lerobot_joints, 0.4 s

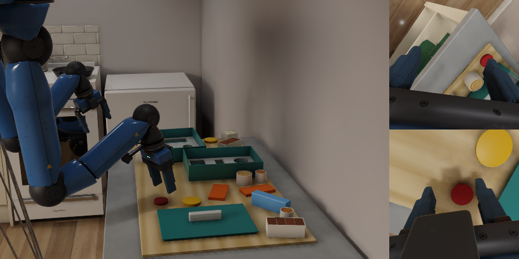R joints 5 -3 126 1 -109 -4, 436 -240 60, 24 0 -97, 1 -100 0, 62. L joints 11 8 125 0 -112 -98, 496 299 125, 35 7 -93, 93 4 36, 94. Torso joints 654. Base. Camera -314 -1356 627, 59 76 -28, 79 -61 -1
{"right_j1.pos": 4.7, "right_j2.pos": -3.1, "right_j3.pos": 126.3, "right_j4.pos": 1.3, "right_j5.pos": -109.2, "right_j6.pos": -4.5, "right_grip.pos": 66, "left_j1.pos": 11.2, "left_j2.pos": 7.9, "left_j3.pos": 125.1, "left_j4.pos": -0.2, "left_j5.pos": -111.9, "left_j6.pos": -98.4, "left_grip.pos": 100, "t1.pos": 654.0, "forward.pos": 0.0, "left.pos": 0.0, "turn_left.pos": 0.0}

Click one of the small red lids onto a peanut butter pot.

{"right_j1.pos": 4.7, "right_j2.pos": -2.7, "right_j3.pos": 126.9, "right_j4.pos": 1.3, "right_j5.pos": -110.2, "right_j6.pos": -4.5, "right_grip.pos": 66, "left_j1.pos": 11.2, "left_j2.pos": 8.4, "left_j3.pos": 125.5, "left_j4.pos": -0.2, "left_j5.pos": -112.8, "left_j6.pos": -98.4, "left_grip.pos": 100, "t1.pos": 643.1, "forward.pos": 0.0, "left.pos": 0.0, "turn_left.pos": 0.0}
